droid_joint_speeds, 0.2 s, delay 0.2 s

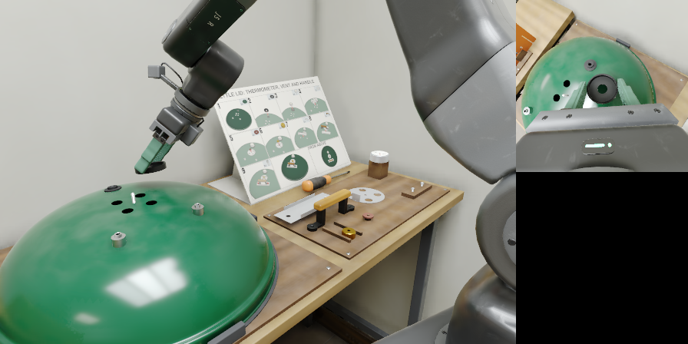R joints -19 41 78 44 39 116, 625 254 175, 28 56 -78, 82 -56 -11, 57. Torso joints 439. Camera -78 359 410, 84 -40 -36, -44 -90 -2

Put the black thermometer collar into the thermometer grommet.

[-0.25, 0.15, -0.22, -0.23, -0.08, 0.39, 0.57, 0.000]
